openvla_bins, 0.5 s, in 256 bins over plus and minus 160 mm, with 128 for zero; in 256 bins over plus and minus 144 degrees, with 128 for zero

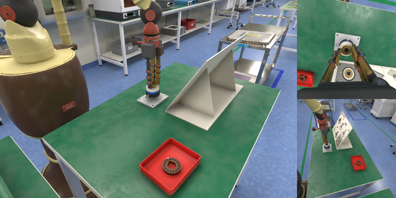R 18 -78 829, 3 84 55, 47 -49 73, 38. Camera 486, -3 -84 -55

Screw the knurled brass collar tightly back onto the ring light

128 129 128 129 172 157 52
